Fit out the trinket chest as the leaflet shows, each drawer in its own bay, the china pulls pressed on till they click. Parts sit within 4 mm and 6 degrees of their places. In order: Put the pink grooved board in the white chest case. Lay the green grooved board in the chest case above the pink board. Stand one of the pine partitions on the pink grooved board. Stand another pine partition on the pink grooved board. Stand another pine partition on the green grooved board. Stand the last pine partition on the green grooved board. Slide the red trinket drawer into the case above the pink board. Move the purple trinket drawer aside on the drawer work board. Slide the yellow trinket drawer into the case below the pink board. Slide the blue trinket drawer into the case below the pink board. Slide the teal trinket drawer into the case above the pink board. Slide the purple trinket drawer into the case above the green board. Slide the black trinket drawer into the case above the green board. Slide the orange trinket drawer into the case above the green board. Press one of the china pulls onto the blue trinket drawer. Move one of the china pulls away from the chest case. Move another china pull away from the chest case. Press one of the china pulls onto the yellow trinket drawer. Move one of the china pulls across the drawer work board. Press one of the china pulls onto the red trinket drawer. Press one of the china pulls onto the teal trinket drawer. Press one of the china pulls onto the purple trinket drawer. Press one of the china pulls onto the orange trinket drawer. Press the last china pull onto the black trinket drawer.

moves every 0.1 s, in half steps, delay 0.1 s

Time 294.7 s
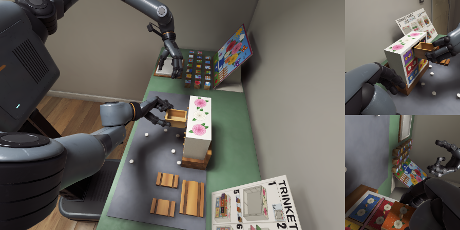C550 R504632356586548486515502599049t517514624i527580625m506579625r486542557e461552268 L501623418472591469426501568074t517498623i528408625m506408625r487460566e419547469

hold
R502498499
R506498499499498498500
R506498499
R506500499
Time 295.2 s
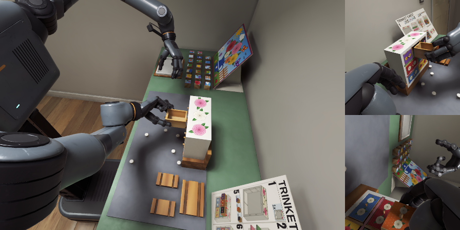C550 R505632356587548487514502599049t517514624i527580625m506579625r486542557e461552268 L501623418472591469426501568074t517498623i528408625m506408625r487460566e419547469

R506500499
R508500498
R511500498
R509500499
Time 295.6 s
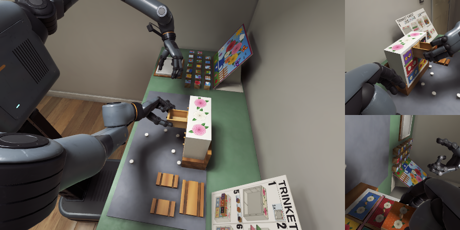C550 R506632355587548487514502599049t517514624i527580625m506579625r486542557e460552267 L501623418472591469426501568074t517498623i528408625m506408625r487460566e419547469

R504500500
hold
hold
hold
R511498498
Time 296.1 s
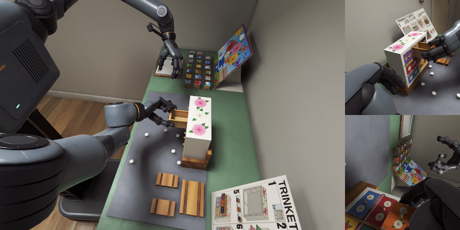C550 R507632355587548487514502599049t517514624i527580625m506579625r486542557e460552267 L501623418472591469426501568074t517498623i528408625m506408625r487460566e419547469

R521498496t503522496m500488497
R530500496
R535500495
R532500494e500496500
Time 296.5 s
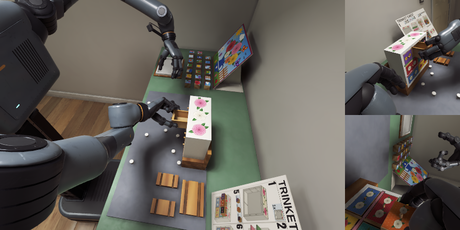C550 R512632355587548487514502599049t518514624i527580625m506579625r486542557e460553267 L501623418472591469426501568074t517498623i528408625m506408625r487460566e419547469

R526500496e501494506
Re500500500
R504500500
hold
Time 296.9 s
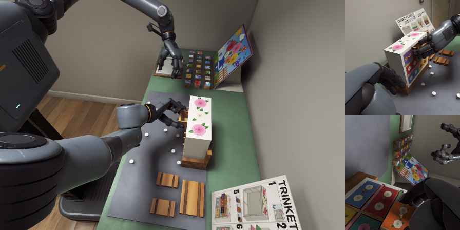C550 R517632354587548487514502599049t518514624i527580625m506579625r486542557e460552267 L501623418472591469426501568074t517498623i528408625m506408625r487460566e419547469

hold
Rt501516498i500492499m500491498
Rt500506500i500497500m500497500
Rt500499500i500501500m500501500
Rt500499500i500502500
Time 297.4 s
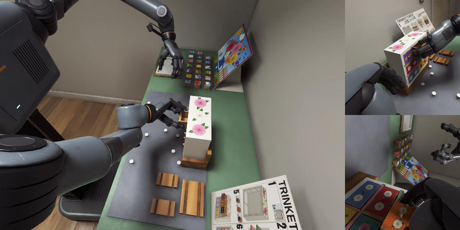C550 R517632354587548487514502599050t517513624i527580625m506580625r486542557e460552267 L501623418472591469426501568074t517498623i528408625m506408625r487460566e419547469

Rt500499500i500502500m500502500
Rt500498500i500502500m500502500
Rt500494500i500505500m500506500r500499501
Rt500490500i501510500m500510500r500499505
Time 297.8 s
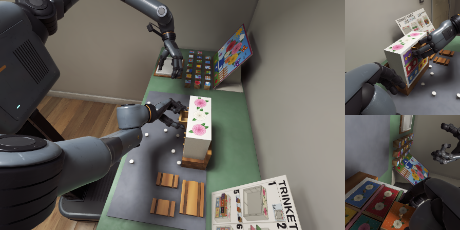C550 R517632354587548487514502599057t517510624i527584625m506584625r487542557e460552267 L501623418472591469426501568074t517498623i528408625m506408625r487460566e419547469

Ri501508500r500498506
Rr500499506
R496500500r500499505
R482500504
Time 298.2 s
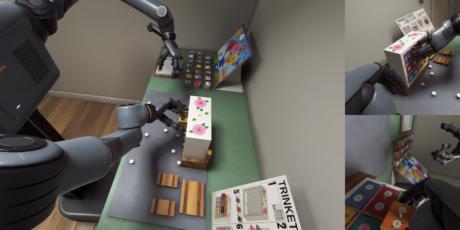C550 R517632354587548487514502599073t517502624i528592625m506592625r487540564e460553267 L501623418472591469426501568074t517498623i528408625m506408625r487460566e419547469

R469500510500496500500r500500502
R465500519500488500500e501496506
R470502528500482500500
R490504530500480500500
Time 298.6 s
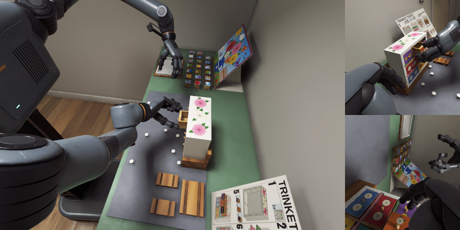C550 R510632358588547494506502600074t517501624i528592625m506592625r487540566e461552268 L501623418472591469426501568074t517498623i528408625m506408625r487460566e419547469

R512504523500482500500
R532500511500488500500
R540500501
R538500497t499505501
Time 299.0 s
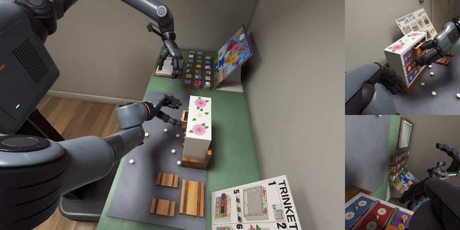C550 R515632361588547501498503600079t517497623i528592625m506592625r487540566e461554268 L501623417472591469426501568074t517498623i528408625m506408625r487460566e419547469

R529500498t499507501
R516500499t500508501
R506500501t500509501
R501500502
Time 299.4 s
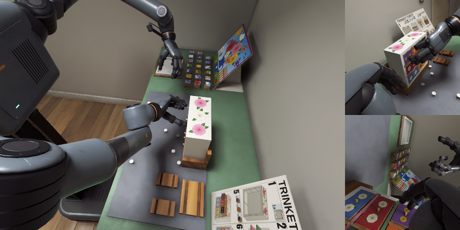C550 R518632361588548501498503600078t517497623i528592625m506592625r487540566e460555267 L501623418472591469426501568074t517498623i528408625m506408625r487460566e419547469

R499500503t500510501
Rt500511501
R499500506t500511500
Rt500512500
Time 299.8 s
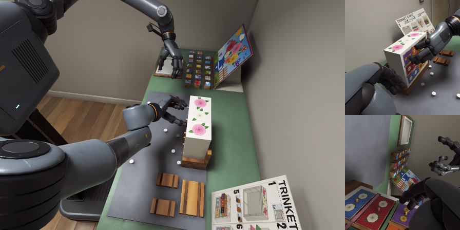C550 R518632360588548501498503600077t517498623i528592625m506592625r487540566e460555267 L501623417472591469426501568074t517498623i528408625m506408625r487460566e419547469

Rt500512500
R498500504501498502500 Lt500496500i500502500m500503500
R485496507503498505500t500512501e499492498 Lt500491500i499508500m500508500
R469492507507500507500t501512501 L497500499500502500500t500487500i499511500m500512500
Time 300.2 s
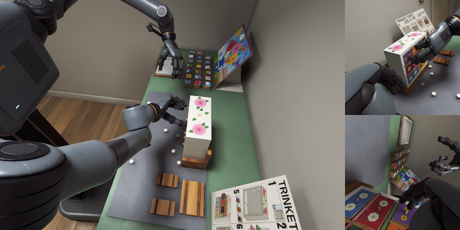C550 R517632360587549501498501600076t516500623i528592625m506592625r487540566e460554267 L501623417472591469426501568067t517495623i527411625m506411625r487460566e419547469

R460484499513502518500t501512501 L484494482502506496500t500488500i499511500m500512500
R457478484521506530500t500504501 L472486459505514490500t500489500i499511500m500512500
R464474464529510539500t500494500 L464484430507522484500t500491500i499511500m500511500
R470476443532512544500t500492500 L462490408509526480500t500493500i499505500m500506500
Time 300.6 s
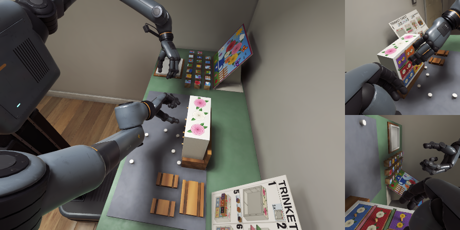C550 R508629358576565507503487599068t517508624i528592625m506592625r487540566e456553257 L496621410476594475434503575038t517481624i526426625m506427625r487460566e417545469

R474480427530512549500 L473506395510528478500t500498500i500504500m500503500
R476488416529514550500 L483520393511530477500t500501500i500501500
R477496406525516553500 L491532398510530478500t500497499i500504499m500504499
R476502397523518552500 L499542400510530478500t500499500i500501500m500501500e565532476
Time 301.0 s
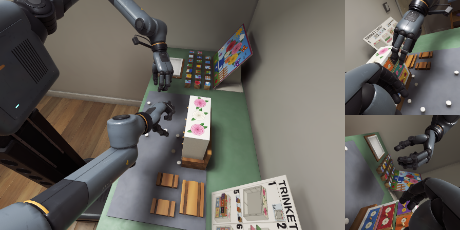C550 R501627340548586517522470593073t517502624i528592625m506592625r487540566e440555237 L492625387488598487453506588032t517478623i526430625m506430625r487460566e424549468

R476506393520520551500 L507550404508528479500t500496499i500503499m500502499
R477508387520524551500 L516554408508526479500t500500501i500499500m500499500
R478506389517528551500 L522562414509524480500
R476506397513530548500 L526568416507522481500
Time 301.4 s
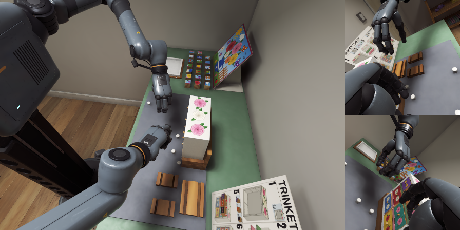C550 R495628316517595525550470581073t517502624i528592625m506592625r487540566e422553225 L495637366501600495473505596029t517476624i526430624m506431624r487460566e440559459

R476500411511534548500 L532570422506522482500
R475494426509536546500e463458493 L536572429507520484500
R476486446507538542500e466462495 L539574434507518484500
R475480464505540539500 L540574440506516487500
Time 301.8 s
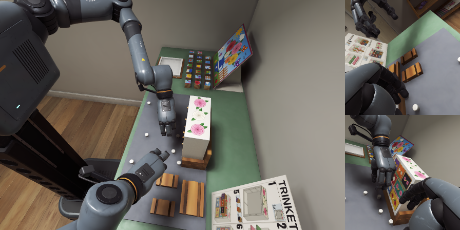C550 R488627300492594533577486562073t517502624i528592625m506592625r487540566e412544223 L503653349512599499490503599030t517477624i526430624m506431624r487460566e453571444

R478478483504534530500 L535564455505512490500
R482478494505526523500t500499500 L529548468504508491500
R489488502501514513500 L518526487
R497496502500506504500 L506508499
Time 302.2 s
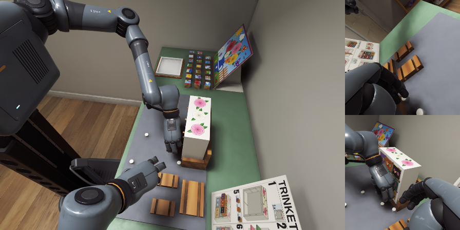C550 R484623298483591538589498545074t517502624i528592625m506592625r487540566e408539223 L509663341517598501497500600030t517477624i526430624m506431624r487460566e458578433

R501498502
hold
R500500500
hold
L503500501
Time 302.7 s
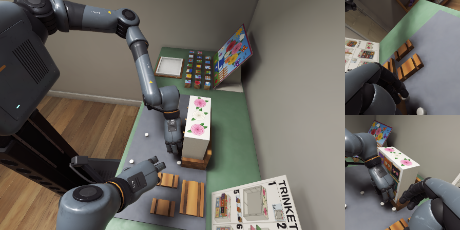C550 R484623298483591539590498544074t517501624i528592625m506592625r487540566e408539223 L509663342518598501496500600030t517477624i526430624m506431624r487460566e458578434

hold
hold
hold
L500516500
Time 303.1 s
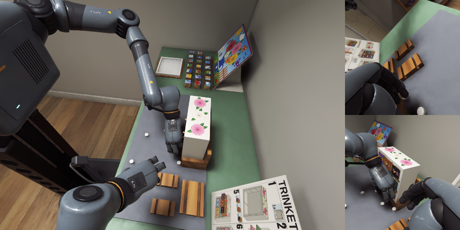C550 R484623298483591539590498544074t517501624i528592625m506592625r487540566e408539223 L509663342518598501496500600030t517477624i526430624m506431624r487460566e458578434

L498534501
L498544501499502498500
L498544501
L500536500e500512488
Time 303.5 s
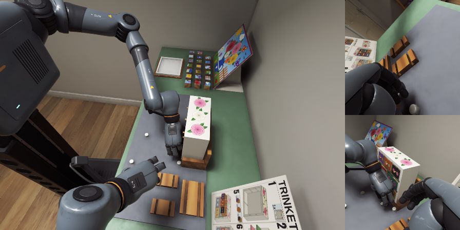C550 R484623298483591539590498544074t517501624i528592625m506592625r487540566e408539223 L509672342518598500497501600030t517477624i526430624m506431624r487460566e458583431

L500526500
L500512500
hold
hold
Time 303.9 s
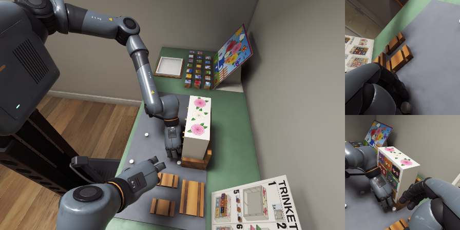C550 R484623298483591539590498544074t517501624i528592625m506592625r487540566e408538223 L509675342518598500497501600030t517477624i526430624m506431624r487460566e458584430

Lt500495499i500502500m500502500
Lt500493499i500504500m500505500
hold
Li500504500m500505500
Lt500497500i500504500m500505500
